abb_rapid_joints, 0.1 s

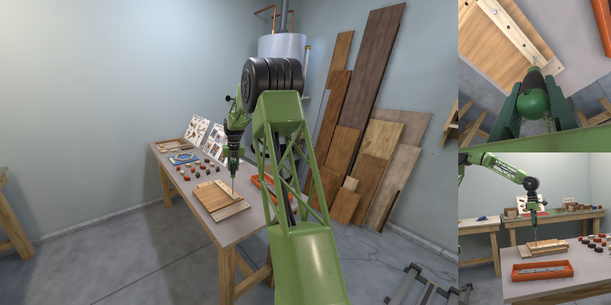R joints 0 32 89 0 59 3, 884 -6 208, 0 0 -100, -6 -100 0, 32. Torso joints 552. Base. Camera 31 177 670, 91 -17 -38, -19 -98 0
MoveAbsJ [0.4,32.3,89.2,0.2,58.5,3.1], vmax, fine, tool0;
g_MoveTo 32.5;
Set_torso [551.8];
Set_base [0.0,0.0,0.0];

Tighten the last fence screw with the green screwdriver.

MoveAbsJ [0.4,32.3,89.2,0.2,58.6,-15.9], vmax, fine, tool0;
g_MoveTo 22.9;
Set_base [0.1,-0.2,0.0];
